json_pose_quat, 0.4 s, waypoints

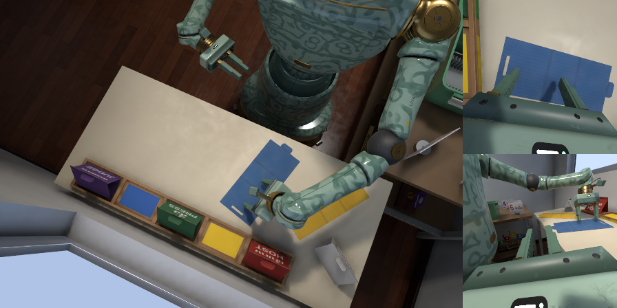R 300 -160 120, 27 96 0, 95 -27 13, 24. L 609 32 32, -12 -46 -88, -97 23 1, 80. Base. Camera 750 9 1062, -21 -9 -97, -41 91 0
{"right": {"position": [0.300, -0.160, 0.120], "rotation": [0.389, -0.538, -0.461, -0.589], "gripper": 0.024}, "left": {"position": [0.609, 0.032, 0.032], "rotation": [0.198, 0.604, -0.758, 0.149], "gripper": 0.080}, "base": [0.000, 0.000, 0.000]}

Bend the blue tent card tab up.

{"right": {"position": [0.293, -0.127, 0.109], "rotation": [0.403, -0.544, -0.456, -0.578]}, "left": {"position": [0.602, 0.028, 0.012], "rotation": [0.197, 0.604, -0.758, 0.151]}}
